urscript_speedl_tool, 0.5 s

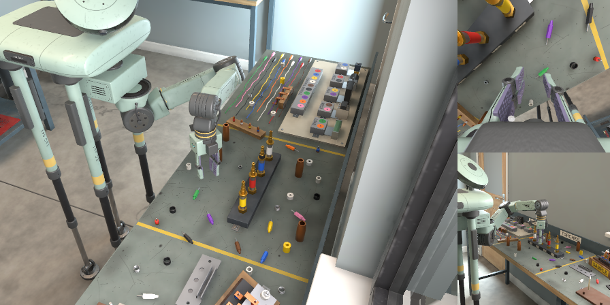R -67 877 957, 0 100 0, -86 1 -52, 36. Base. Camera 1854, 0 64 77, 100 0 0

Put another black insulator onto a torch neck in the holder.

speedl(in_tool([-0.010, 0.198, 0.101, 0.00, 0.00, 0.57]), a=5)
rq_move(178)
set_base([0.000, 0.000, 0.000])
